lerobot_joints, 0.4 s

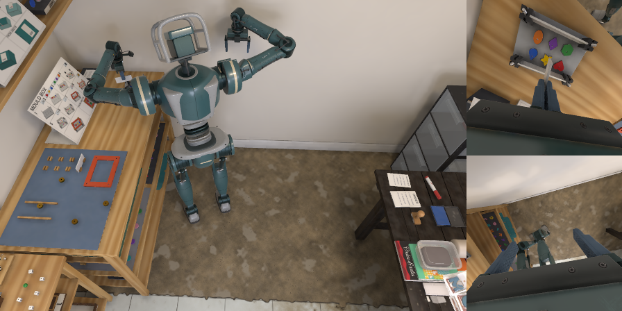R joints 147 80 -125 121 -71 103 -117, 331 -357 287, 1 1 -100, -39 -92 -1, 110. L joints 64 47 -55 88 -109 105 -58, 511 302 134, 0 1 -100, -100 2 0, 3. Torso joints 389. Base. Camera -1120 189 1402, 55 -20 -81, -34 -94 0
{"right_j1.pos": 147.1, "right_j2.pos": 80.3, "right_j3.pos": -124.8, "right_j4.pos": 121.3, "right_j5.pos": -71.3, "right_j6.pos": 103.4, "right_j7.pos": -116.5, "right_grip.pos": 100, "left_j1.pos": 63.7, "left_j2.pos": 46.8, "left_j3.pos": -54.7, "left_j4.pos": 87.9, "left_j5.pos": -109.4, "left_j6.pos": 104.6, "left_j7.pos": -58.0, "left_grip.pos": 2, "t1.pos": 389.2, "forward.pos": 0.0, "left.pos": 0.0, "turn_left.pos": 0.0}

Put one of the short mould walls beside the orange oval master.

{"right_j1.pos": 147.1, "right_j2.pos": 80.3, "right_j3.pos": -124.8, "right_j4.pos": 121.4, "right_j5.pos": -71.3, "right_j6.pos": 103.4, "right_j7.pos": -116.5, "right_grip.pos": 100, "left_j1.pos": 70.7, "left_j2.pos": 31.2, "left_j3.pos": -61.8, "left_j4.pos": 67.2, "left_j5.pos": -113.0, "left_j6.pos": 99.2, "left_j7.pos": -69.6, "left_grip.pos": 0, "t1.pos": 389.9, "forward.pos": -0.1, "left.pos": 0.1, "turn_left.pos": 0.0}
